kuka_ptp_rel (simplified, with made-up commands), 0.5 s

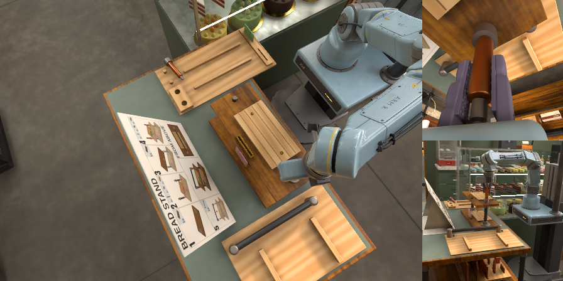R joints -63 52 -67 66 -100 -107 149, 563 333 247, 0 0 -100, -94 34 0, 20. Torso joints 522. Base. Camera 798 332 853, -11 -30 -95, -87 48 -5

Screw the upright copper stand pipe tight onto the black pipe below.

PTP_REL {A1 0.07, A2 0.02, A3 0.06, A4 0.00, A5 -0.07, A6 0.18, A7 -0.15}
GRIP(35.2)
